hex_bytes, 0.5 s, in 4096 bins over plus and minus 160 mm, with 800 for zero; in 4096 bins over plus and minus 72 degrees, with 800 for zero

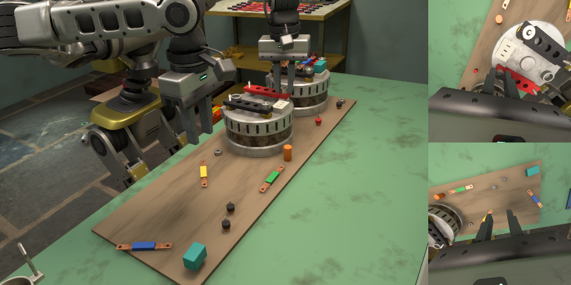R -57 306 548, 0 100 0, -59 0 -81, 31. L 136 347 809, 0 100 0, -94 0 33, 19. Base. Camera 1338, -5 52 85, 99 10 0

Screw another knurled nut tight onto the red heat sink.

800800800800800800B7B8008008007FF8049EFE20800800800
